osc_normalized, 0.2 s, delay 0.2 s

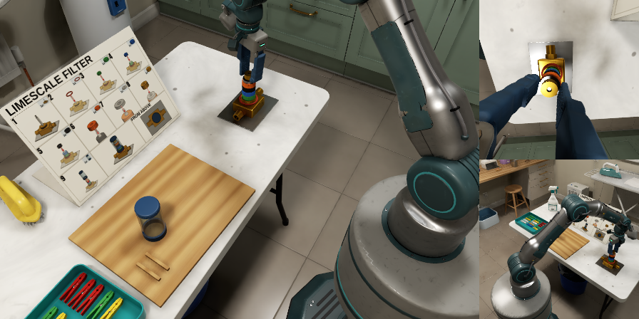R 673 -63 140, 4 0 -100, 100 -3 4, 35. Base. Camera -48 597 876, 49 -43 -76, -66 -75 0

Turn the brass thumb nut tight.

[-0.026, 0.033, -0.002, 0.003, -0.005, 0.684, 0.22, 0.000, 0.000, 0.000]
